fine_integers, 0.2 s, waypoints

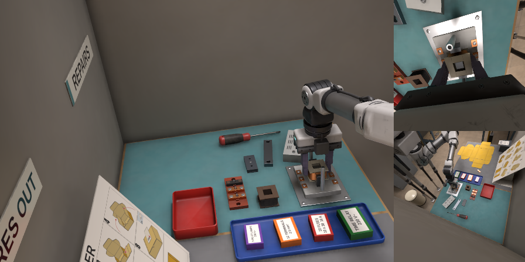R 566 -80 52, 0 0 -100, -100 0 0, 50. Base. Camera 846 821 785, 2 -85 -53, -99 6 -13
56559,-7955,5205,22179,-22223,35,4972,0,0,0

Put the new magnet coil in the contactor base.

56544,-7948,4601,22175,-22234,55,4473,-6,-5,1
